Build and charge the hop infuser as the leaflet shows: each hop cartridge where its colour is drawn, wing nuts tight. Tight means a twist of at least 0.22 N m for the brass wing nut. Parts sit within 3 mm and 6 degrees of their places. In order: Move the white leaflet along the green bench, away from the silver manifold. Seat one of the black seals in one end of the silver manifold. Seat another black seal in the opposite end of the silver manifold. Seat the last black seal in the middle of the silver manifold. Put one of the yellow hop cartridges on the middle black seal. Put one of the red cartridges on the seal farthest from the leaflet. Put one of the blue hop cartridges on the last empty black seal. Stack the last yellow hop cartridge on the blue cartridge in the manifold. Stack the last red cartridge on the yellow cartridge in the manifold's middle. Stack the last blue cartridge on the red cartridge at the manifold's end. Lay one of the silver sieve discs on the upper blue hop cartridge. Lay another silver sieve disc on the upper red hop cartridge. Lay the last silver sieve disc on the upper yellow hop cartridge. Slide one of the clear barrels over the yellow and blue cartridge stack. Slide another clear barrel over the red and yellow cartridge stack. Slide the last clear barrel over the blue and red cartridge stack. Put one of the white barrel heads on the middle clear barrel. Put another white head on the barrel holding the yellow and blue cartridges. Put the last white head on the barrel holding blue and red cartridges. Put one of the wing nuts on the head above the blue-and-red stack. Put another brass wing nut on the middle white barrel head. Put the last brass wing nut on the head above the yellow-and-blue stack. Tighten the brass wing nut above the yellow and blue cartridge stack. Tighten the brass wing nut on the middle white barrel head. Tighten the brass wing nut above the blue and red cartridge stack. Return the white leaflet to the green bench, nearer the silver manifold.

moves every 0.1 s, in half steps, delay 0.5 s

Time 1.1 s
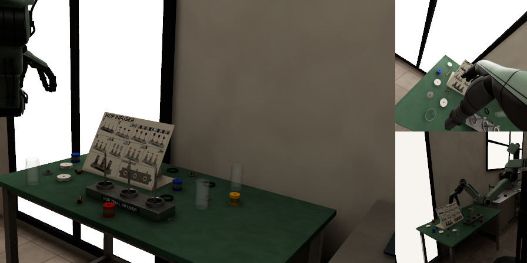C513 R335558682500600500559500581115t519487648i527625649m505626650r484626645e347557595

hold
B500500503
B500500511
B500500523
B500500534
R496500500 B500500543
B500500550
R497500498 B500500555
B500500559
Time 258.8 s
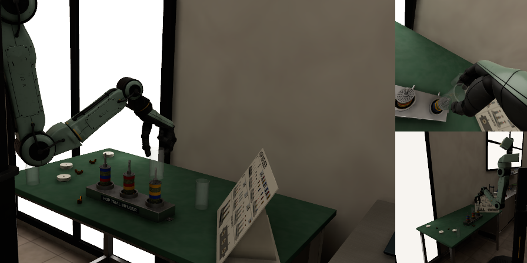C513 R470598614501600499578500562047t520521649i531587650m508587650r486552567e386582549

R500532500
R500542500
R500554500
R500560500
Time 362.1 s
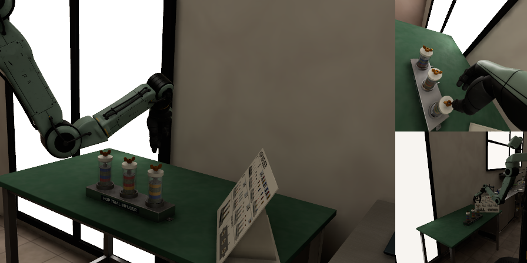C513 R468594615501600501497499600039t520527649i531584650m509585650r487548579e407573545

Rt560553473i503567481m499560498r496530556
Rt544570454i502567470m498574482r492591556
R500498500t503572446i501546471m497558475r492617521
Rt485548463i500519484m498532480r495596480
Rt489520484i500504496m499513489r499534483
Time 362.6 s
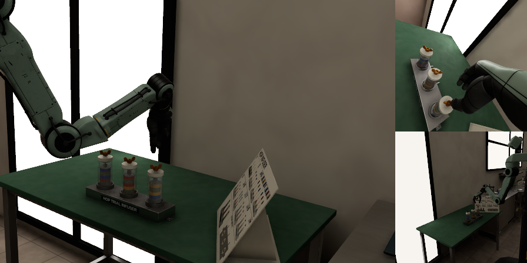C513 R468594615501600501496499600044t540535649i532601650m509595653r487547584e407573545

Rt496501500i495487513m499499501r500506494
Rt498482512i489453531m499455520r501472516
Rt486466516i489415532m500398506r505415512
Rt472451510i495407516m502389463r508389471
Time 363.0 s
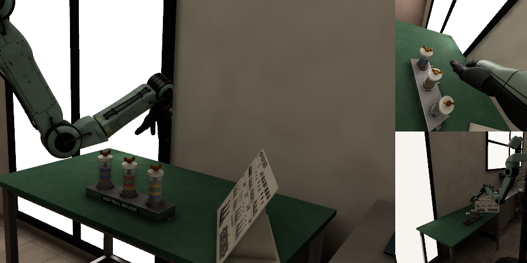C513 R468594615501600501496499600039t581611598i534668621m506670634r479648637e407573545

Rt462449495i499439502m503427441r507416440
Rt472465495i500474496
Rt485484493i500493498
Rt493495496i500496499m500499496r500500494
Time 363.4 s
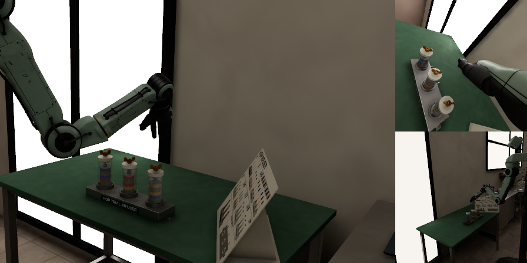C513 R468594615501600501496499600013t569613599i526641642m505649645r479650634e407573545

R499502502t497496497i500495499
R497508505498504499500i500495499m500500499
R496516509498508499500t499498499
R495532511500514500500
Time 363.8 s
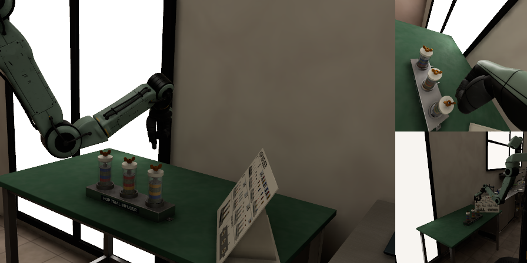C513 R468594615501600501496499600000t532557601i522564651m508553592r487548583e407573545

R495546511499518502500
R496544507499516502500
R499528502500512500500
R500514500
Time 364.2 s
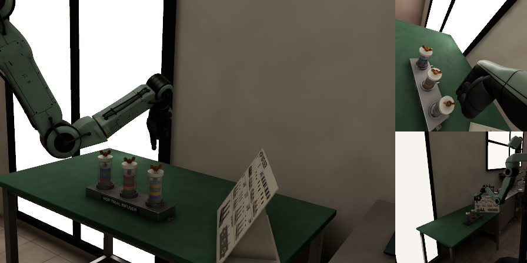C513 R468595616501600501499499600000t528553597i523559649m508553590r486548580e406573545

hold
hold
hold
R502510501
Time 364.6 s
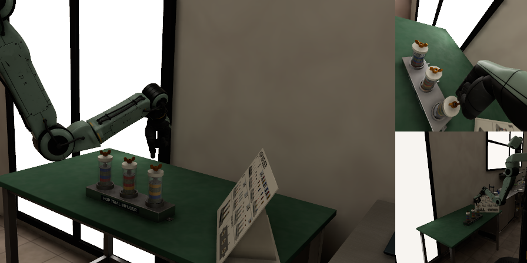C513 R467604618500600500510500599000t527553596i523557649m508553590r486548580e402575543

R505520503
R512524503
R521522504
R527516498
R528506490
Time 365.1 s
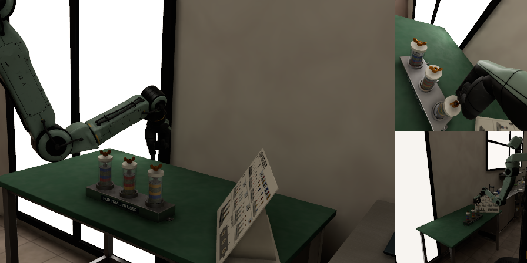C513 R467605618500600500512500599000t527553596i523557649m508553590r486548580e400576543

R526500474
R519498460
R501500453
R478500457
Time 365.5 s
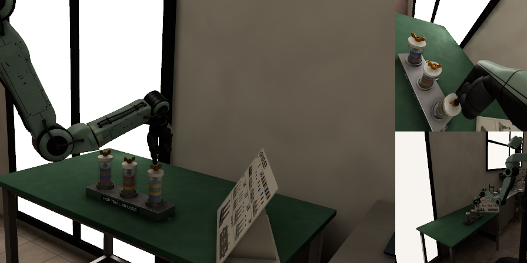C513 R469610619500600500511500599000t527553596i523557649m508553590r486548580e402575543

R460502474
R450502496
R457502522i500499500
R472502544
